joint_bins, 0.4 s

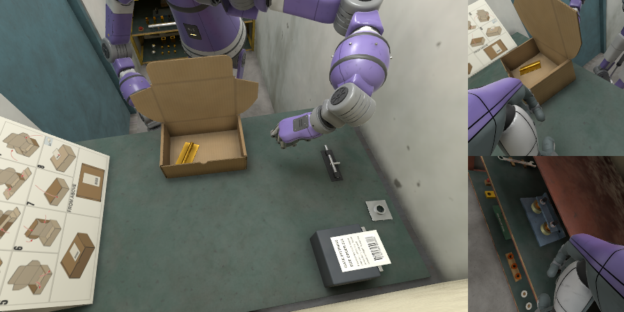R joints 31 30 -60 88 14 -45 -6, 310 -101 575, 0 -33 -94, 50 82 -28, 16, tips 17 25 106, 17 69 108, 6 44 74, -10 40 66. L joints 79 89 -62 89 123 -84 -75, 354 439 971, -19 5 -98, -26 96 10, 15, tips 18 -26 106, 17 -68 108, 7 -43 74, -10 -40 66. Torso joints 446. Base. Camera 791 442 1557, -49 -20 -85, -34 94 -3

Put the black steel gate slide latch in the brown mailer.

128 128 128 128 128 128 128 42 128 128 128 128 128 128 128 128 128 128 128 128 119 120 128 59 124 99 87 39 128 128 128 128 128 128 128 128 128 128 128 128 128 128 128 128
